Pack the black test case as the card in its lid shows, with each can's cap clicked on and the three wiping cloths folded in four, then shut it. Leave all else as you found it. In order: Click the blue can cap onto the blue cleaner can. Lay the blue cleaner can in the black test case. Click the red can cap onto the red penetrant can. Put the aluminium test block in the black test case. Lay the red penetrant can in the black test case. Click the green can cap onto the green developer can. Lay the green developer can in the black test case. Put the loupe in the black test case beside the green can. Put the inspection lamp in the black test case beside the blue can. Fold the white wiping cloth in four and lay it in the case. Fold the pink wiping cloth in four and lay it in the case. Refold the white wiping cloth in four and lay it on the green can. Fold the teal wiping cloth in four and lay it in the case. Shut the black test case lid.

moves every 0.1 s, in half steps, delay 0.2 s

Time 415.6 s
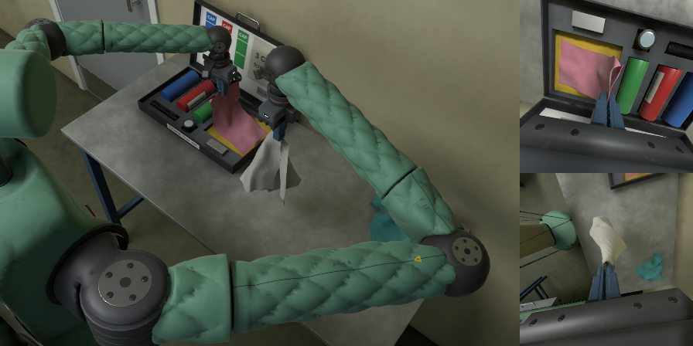C552 R520722448501600499564500577002e590686345 L477794561506600495423508563002e353718528

L491498505499500499500
L493498501
hold
hold
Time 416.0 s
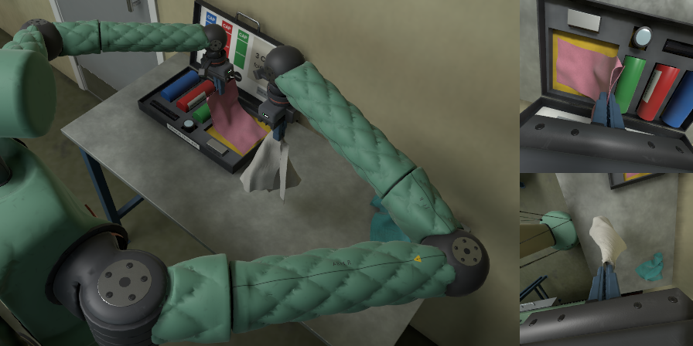C552 R520722448501600499564500577002e590686345 L475795563508599494423510563002e351718527

L500496497
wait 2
L503498494
L507498490501500501500
L513500485504500504500
L517502484505500506500
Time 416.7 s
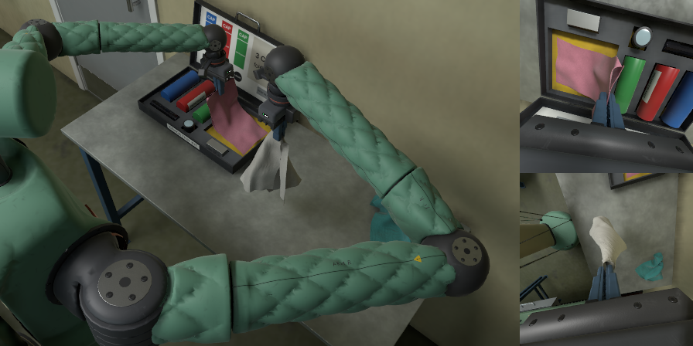C552 R520722448501600499564500577002e590686345 L476795562507600494423510563002e352718527

L522504479505500506500
L525504477507500507500
L525508477508500509500
L522510477507500510500e557500502
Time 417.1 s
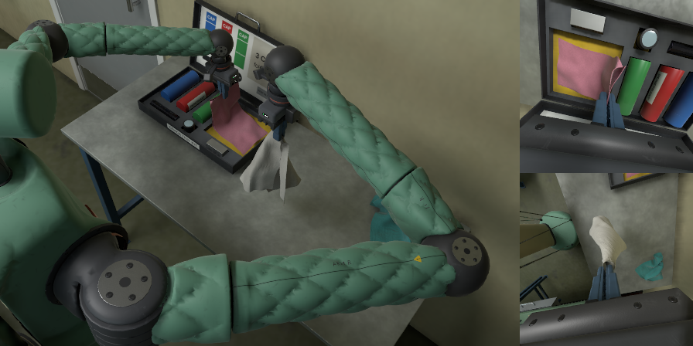C552 R520722448501600499564500577002e590686345 L480797559503600498423504563002e357719527

L520512478508500512500e558502500
L520512478511500512500
L520514478511500512500
L519514479510500513500
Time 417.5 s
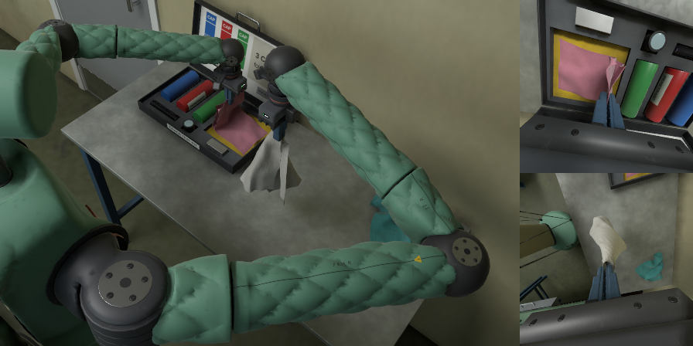C552 R520722448501600499564500577002e590686345 L485800555495600504423493563002e365719528

L520514481510500513500
L519516479511500514500
L519516479512500513500
L518516481511500512500
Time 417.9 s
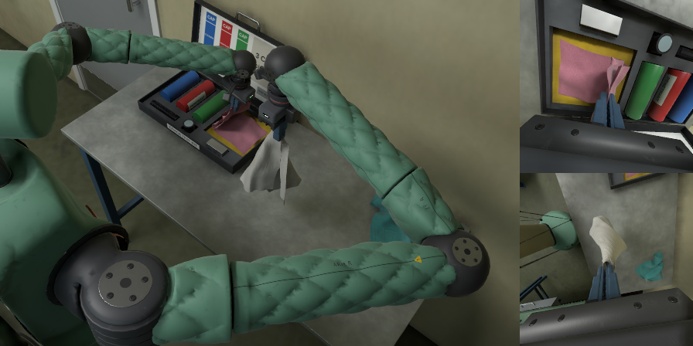C552 R520722448501600499564500577002e590686345 L489804551485598511424482562002e374720527

L518516481511500512500
L518516481510500513500
L518518481508500512500
L518518481508500509500
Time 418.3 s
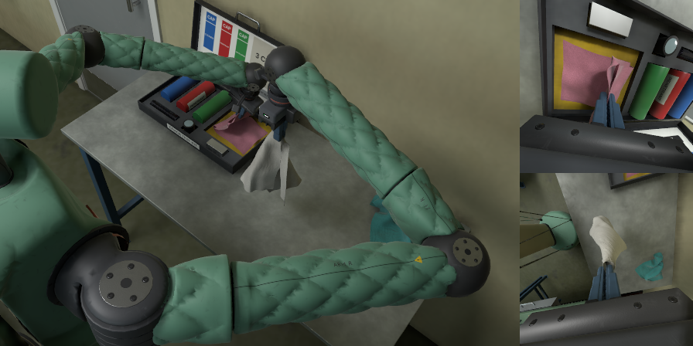C552 R520722448501600499564500577002e590686345 L493808547477595519426470560002e384721525

L516520482508500509500
L516520482510500510500
L516520482510500510500
L516518482508500509500
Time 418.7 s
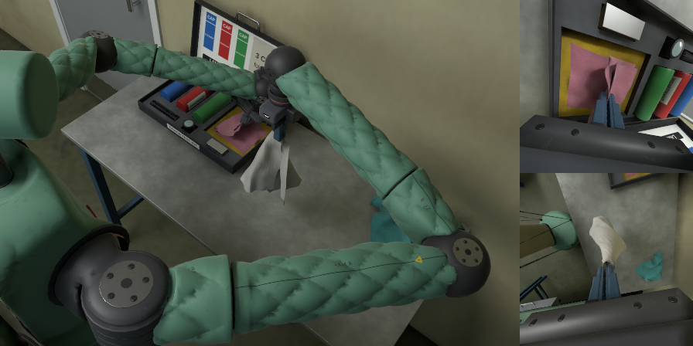C552 R520722448501600499564500577002e590686345 L498813543470592525428461558002e392723523

L516520482507500510500
L515518483507500510500
L515518483508500509500
L512514486507500507500
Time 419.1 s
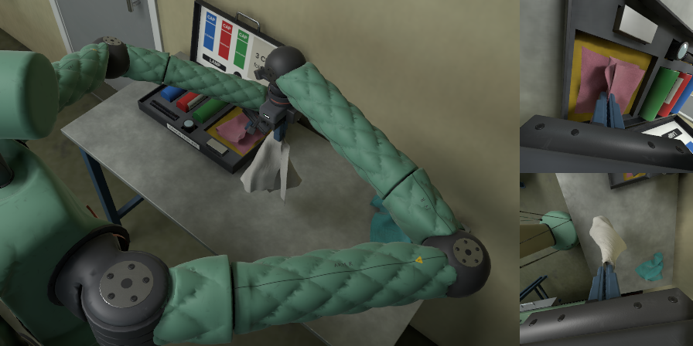C552 R521722448501600499564500577002e590686345 L501817540463588529432453556002e401726519

L509510489504502504500
L504506493503500503500
hold
L497498497501500501500
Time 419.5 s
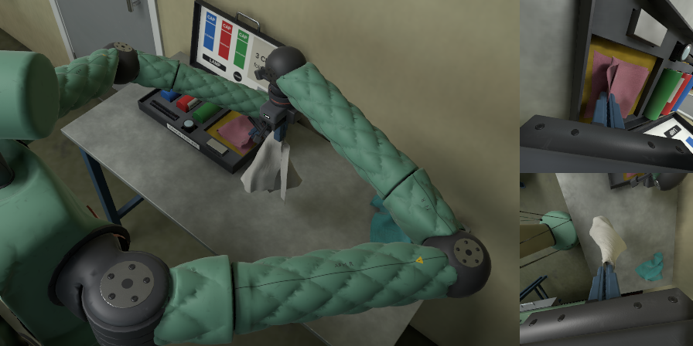C552 R521722448501600499564500577002e590686345 L504820538460585533434448554002e406728517

hold
hold
hold
L497498500
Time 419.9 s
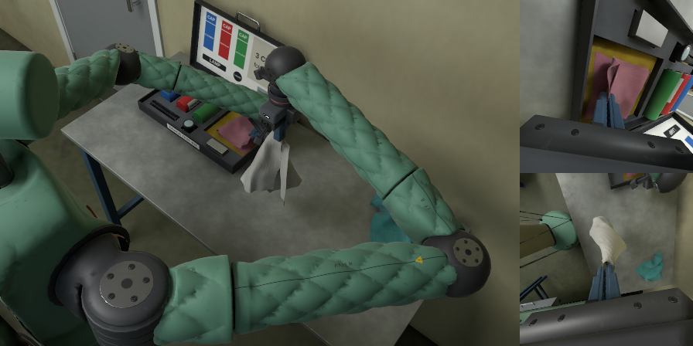C552 R521722448501600499564500577002e590686345 L504820537459585533434447554002e407728517

L496500501
L494504503
L493506504
L494506503
L496504501
hold
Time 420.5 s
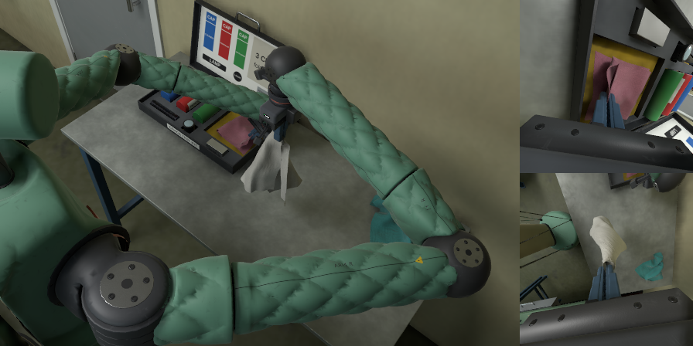C552 R521722448501600499564500577002e590686345 L503822538459585533434447554002e407728517

hold
hold
hold
hold
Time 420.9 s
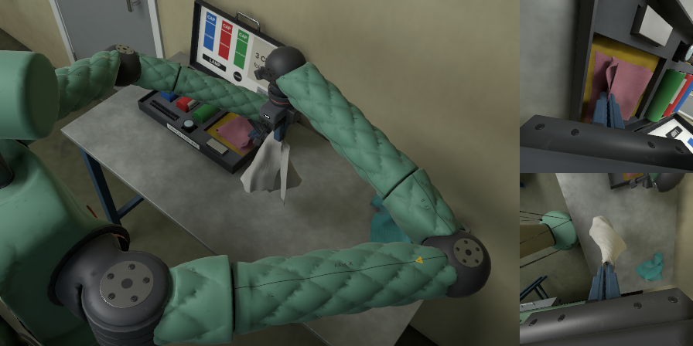C552 R521722448501600499564500577002e590686345 L503822538459585533434447554002e407729517

L496498501
hold
L494496500
hold
L497496500
hold
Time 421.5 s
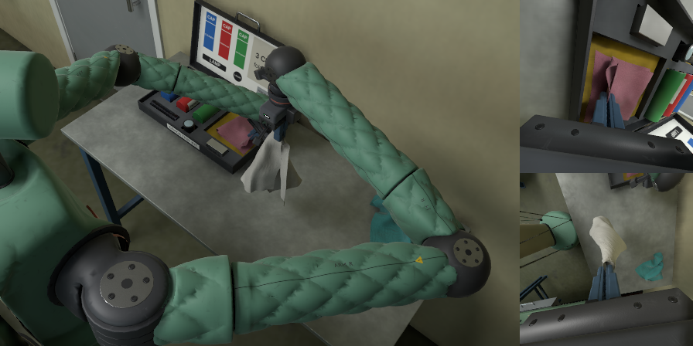C552 R521722448501600499564500577002e590686345 L503822539459585533434447554002e406729517

hold
L497498500500500500513
hold
hold
hold
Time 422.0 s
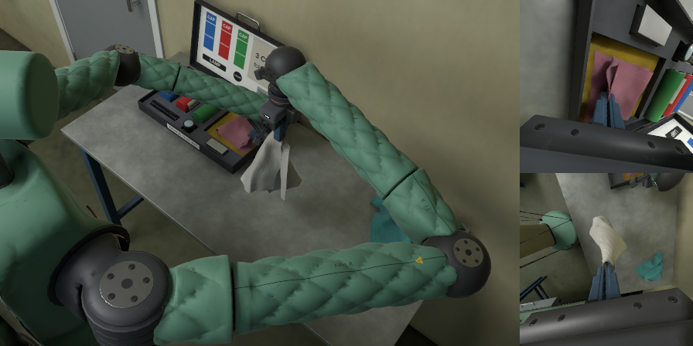C552 R521722448501600499564500577002e590686345 L503822539459585533434447554004e407729517

hold
hold
L497496497
L502490496
L504482493e521494494
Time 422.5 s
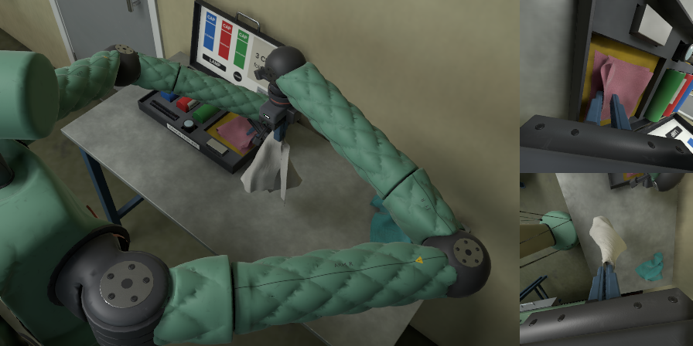C552 R521722448501600499564500577002e590686345 L503822539459585533434447554015e407729517

L510468488
L516458485
L520450481
L519452482
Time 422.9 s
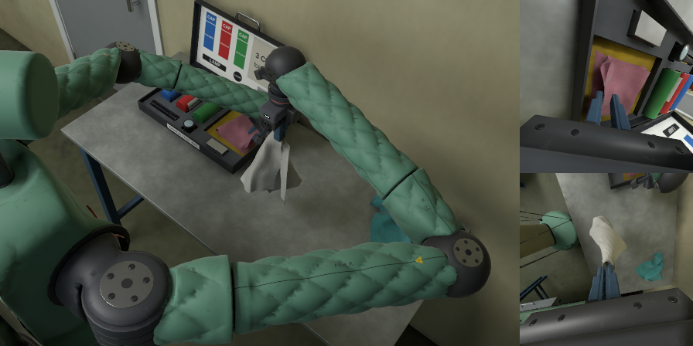C552 R521722448501600499564500577002e590686345 L506817536459585533434447554015e408725517

L510468488
L502486496
hold
hold
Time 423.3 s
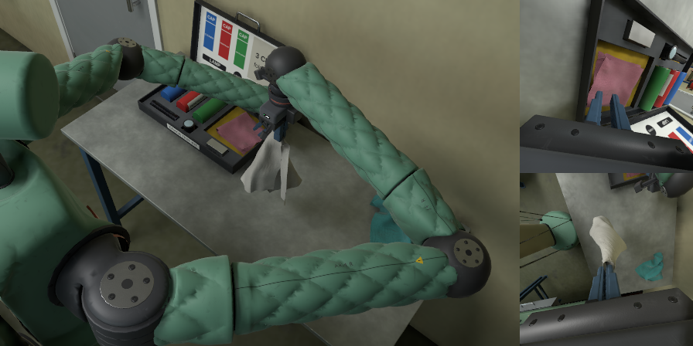C552 R521722448501600500563500577002e590686345 L508811534459585533434447554015e410723517

L494492497499496496535
L492484494497494491500
L489474491495488486500
L489466488492484483500
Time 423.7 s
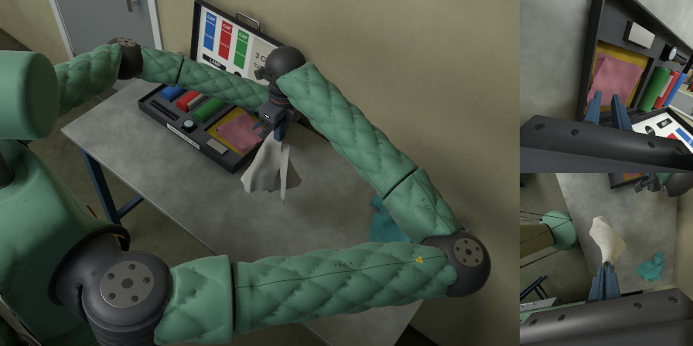C552 R521722448501600499564500577002e590686345 L508809534461586532432449553041e408723518

L486460485491482479500
L485456484491480476500
L481454482491478476500
L481456480489476474500
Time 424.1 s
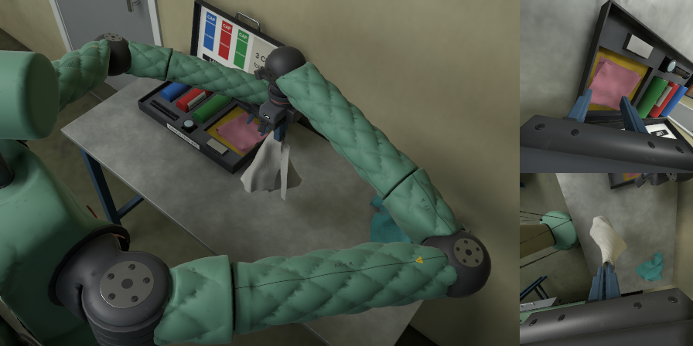C552 R521722448501600500564500577002e590686345 L506802531471593522419464546050e397723522

L481460477489476474500e452502510
L480464475488476478500e456506506
L480468475482476484500
L481478474479476489500
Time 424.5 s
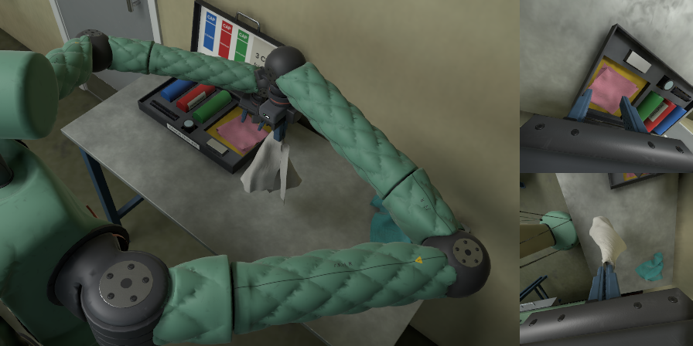C552 R520722448501600499564500577002e590686345 L502794526485598511407482533050e384723525

L482482473476476492500
L481482474475474494500
L480484473475474494500
L480484470475476494500
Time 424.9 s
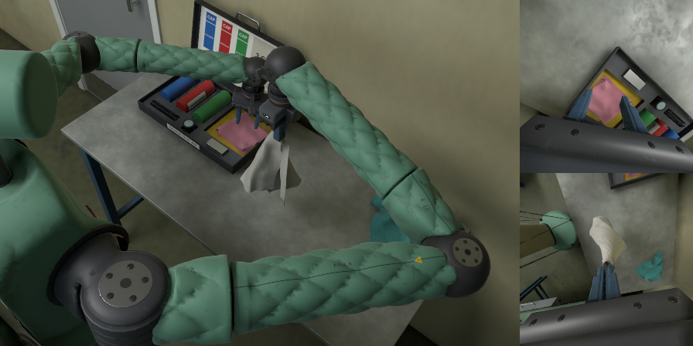C552 R521722448501600499564500577002e590686345 L499790521491599492402493517050e376726525

L478484468475476494500
L478484468476476495500
L480484470476474495500
L480486470476474492500
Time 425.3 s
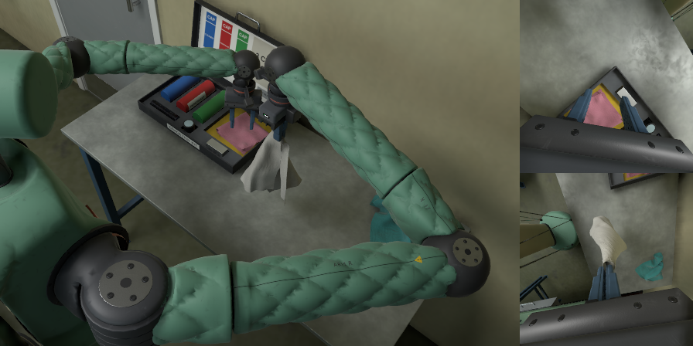C552 R520722448501600499564500577002e590686345 L494787515499597474400498500050e368730524

L480486470476474492500
L480486470475476494500
L484486468475476494500e469520491
L482486470475476494500
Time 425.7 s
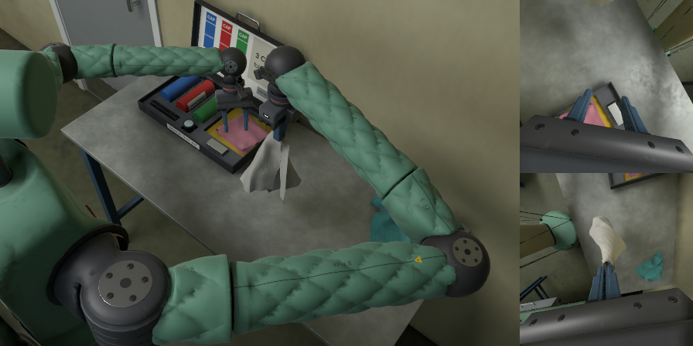C552 R520722448501600499564500577002e590686345 L490784509509590458402502481050e358735522

L484486468476476492500
L487488468476474492500
L490490469476476492500
L490492469476478489500
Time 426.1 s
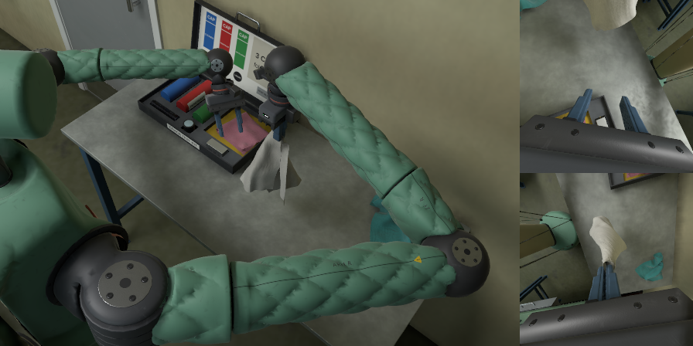C552 R520722448501600499564500577002e590686345 L487782503523581446407502463050e348739520

L490492466475480485500
L491494464475482482500
L493494466475484479500
L495494466475484479500
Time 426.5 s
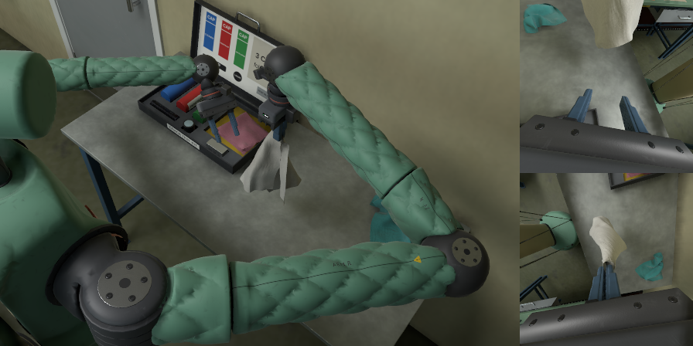C552 R520722448501600499564500577002e590686345 L485781496539567437414502449050e338745515

L497496465475482479500e468536469
L497496465475482479500
L498496466477482481500
L498498466477484481500
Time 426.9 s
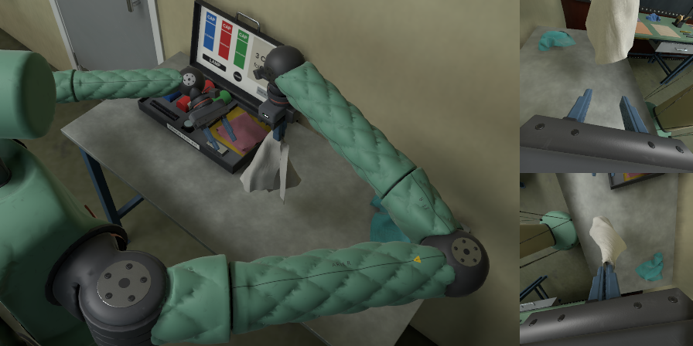C552 R520722448501600499564500577002e590686345 L485780489556549433421504438050e328751508

L498498466477484481500
L497498467475482479500
L498496472478484482500
L497498473481486485500
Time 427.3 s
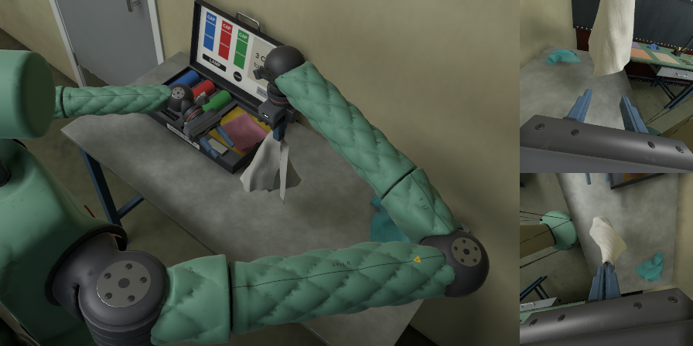C552 R520722448501600499564500577002e590686345 L484780483569528434430503428050e321760499

L498498480486490488500
L498498486489492491500
L500496492
hold
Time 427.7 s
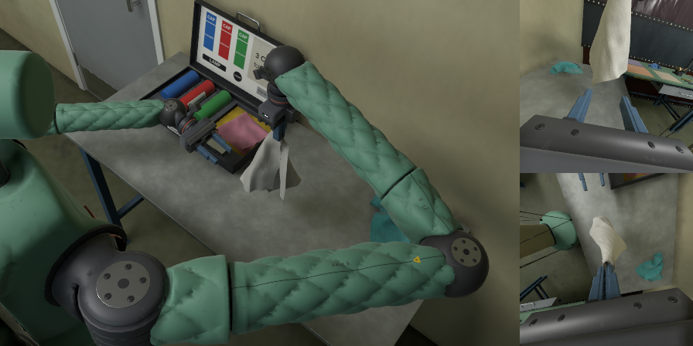C552 R520722448501600499564500577002e590686345 L484780479576515437436500423050e317767492

hold
hold
hold
Le513500507
L503496494
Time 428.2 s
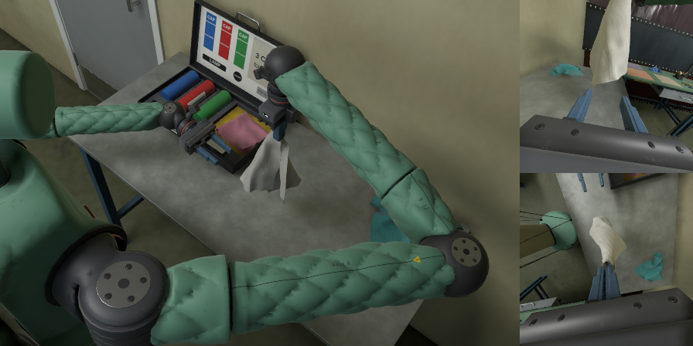C552 R520722448501600499564500577002e590686345 L484780479577514437437500422050e317768491

hold
hold
hold
L500496489500496500500
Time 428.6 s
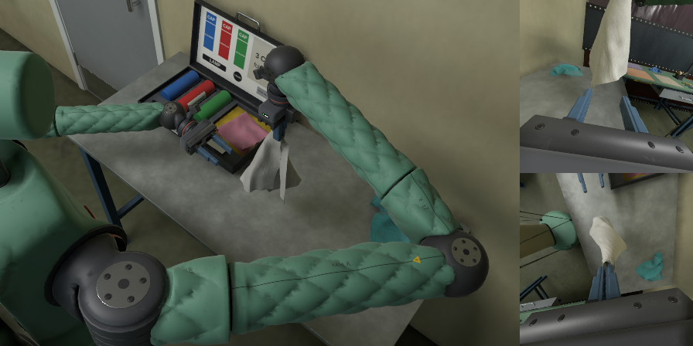C552 R520722448501600499564500577002e590686345 L484780478577514437437500423050e317768492

L503492480500490500500
L504488469501484501500
L504486463501478501500
L506486456501472501500
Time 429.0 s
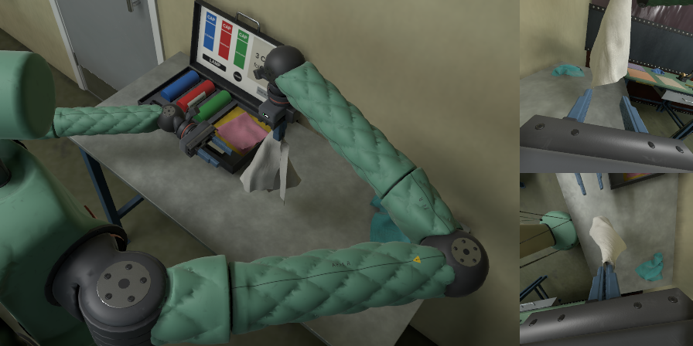C552 R520722448501600499564500577002e590686345 L485779475581514442442500419050e315767491

L507484449501470501500
L505484459501476501500e498466527
L504488469501482501500
L505492476501484501500
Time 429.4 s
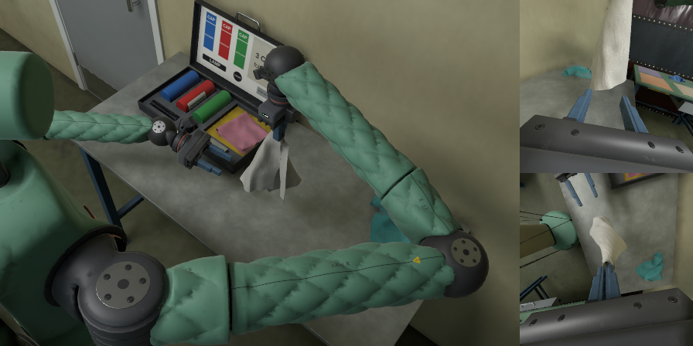C552 R520722448501600499564500577002e590686345 L486777466590516459459500409050e311762493

L505490473501486501500
L502486470500490500500
L502488476500492500500e507522487
L503494477500490503500e500562456
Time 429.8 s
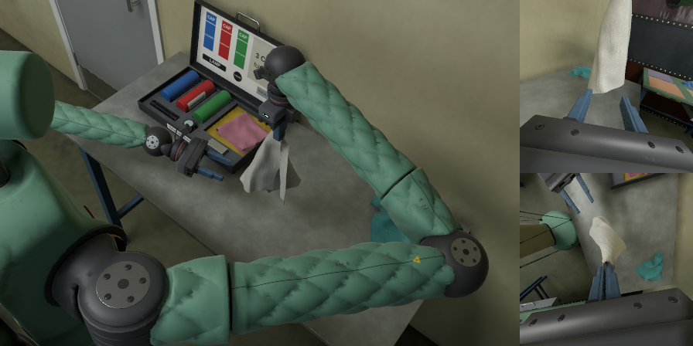C552 R520722449501600499564500577002e590686345 L487775462594516469468500405050e312751502

L503492480501490501500
L503492483500490500500
L505494485500490500500e504562446
L505494482500488500500e507560446
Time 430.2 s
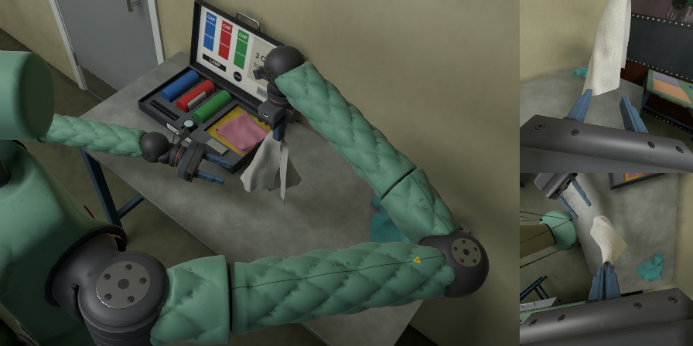C552 R520722448501600500564500577002e590686345 L487774458595517475475500403050e310765490

L509490475501484501500e515582420
L514488468501478501500e526608385
L518484461500472503500e541616363
L522484460501466504500e557610356
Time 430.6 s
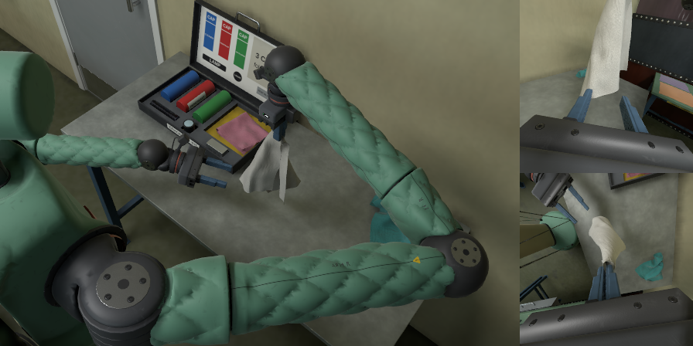C552 R520722448501600499564500577002e590686345 L489772454597518486485500401050e312782472

L529484464501468504500e569596366
L538492473500474503500e577576392
L549498484499484501500e579554426
L555506495500492500500e576534467
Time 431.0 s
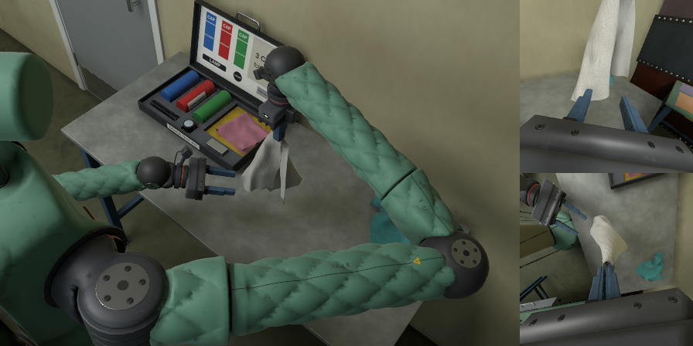C552 R520722448501600500564500577002e590686345 L495770447598520506507500400050e323802445

L554508504e567518498
L547510506
L537504504
L525502501
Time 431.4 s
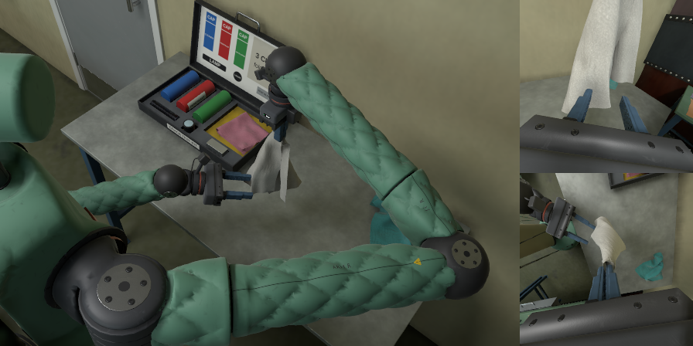C552 R521722448501600499564500577002e590687346 L507772447597521510510500401050e336808439

L514500500
hold
L499498499
hold
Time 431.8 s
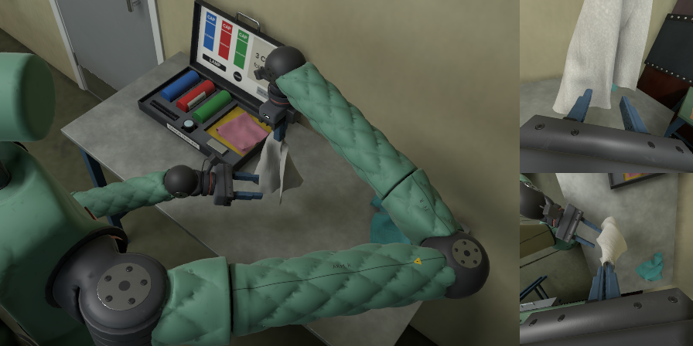C552 R521722448501600500564500577002e590686346 L511773447597521510510500401050e341808439

hold
hold
hold
L496498501
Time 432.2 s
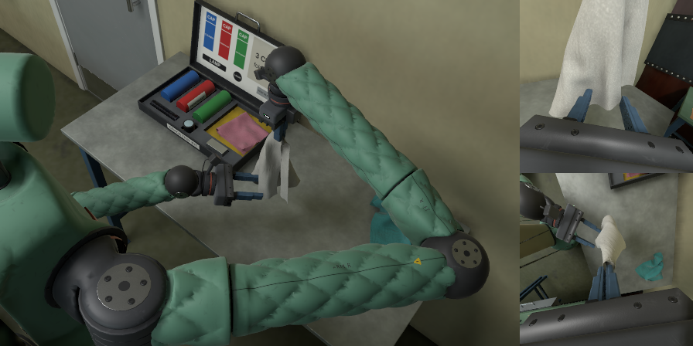C552 R521722448501600499564500577002e590687346 L511773447597521510510500401050e341808439

L494498503
hold
hold
hold
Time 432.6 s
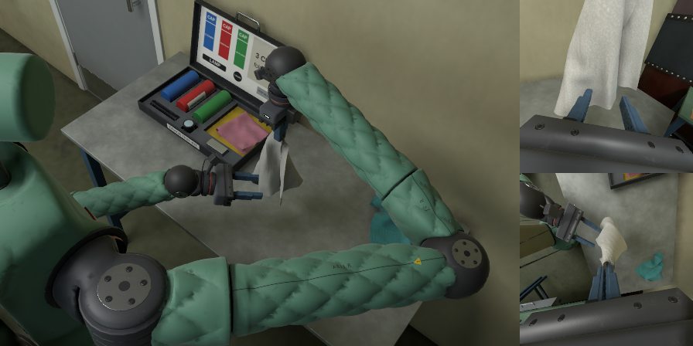C552 R521722448501600499564500577002e590687346 L511773447597521510510500401050e340808440

hold
hold
hold
hold
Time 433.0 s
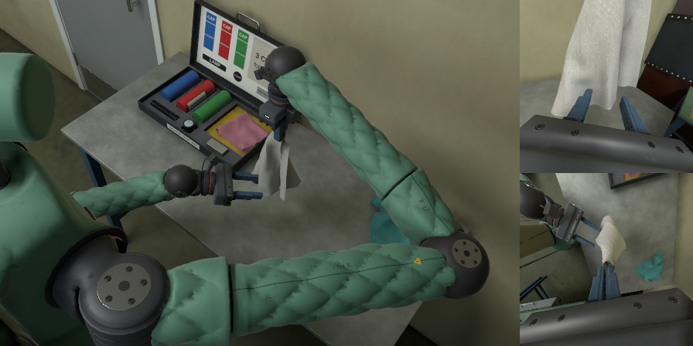C552 R521722448501600499564500577002e590687346 L511773447597521510510500401050e340808440

hold
hold
hold
hold
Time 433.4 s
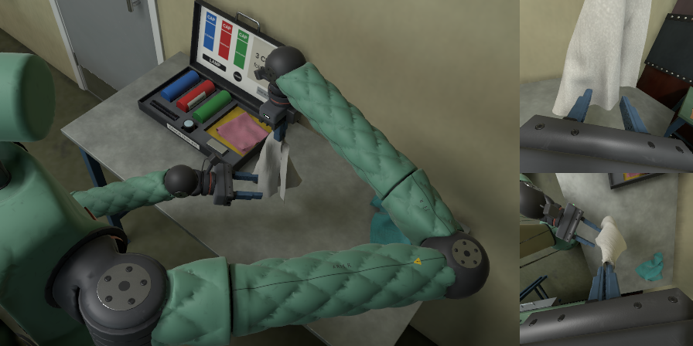C552 R521722448501600499564500577002e590687346 L511773447597521510510500401050e340808440

hold
hold
hold
hold
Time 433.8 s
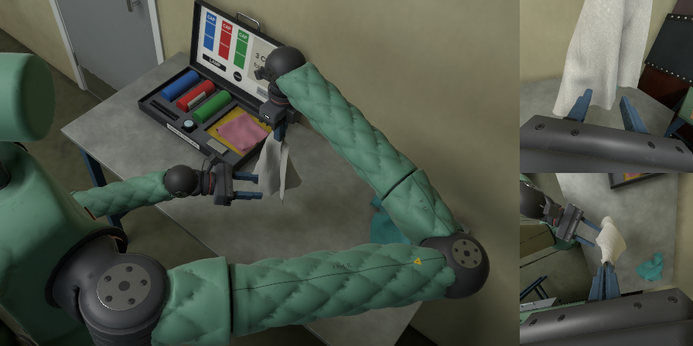C552 R521722448501600499564500577002e590687346 L511773447597521510510500401050e340808440

hold
hold
hold
hold
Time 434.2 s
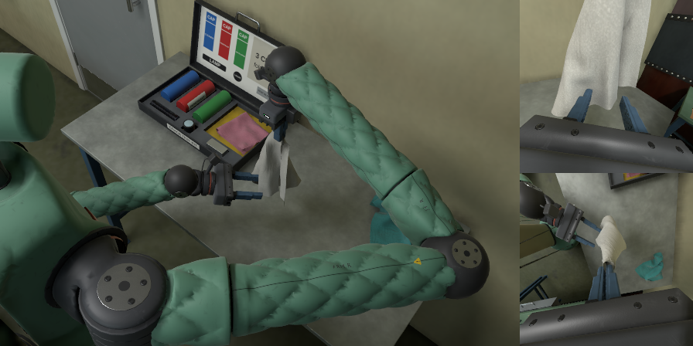C552 R521722448501600499564500577002e590687346 L511773447597521510510500401050e340808440

hold
hold
hold
hold
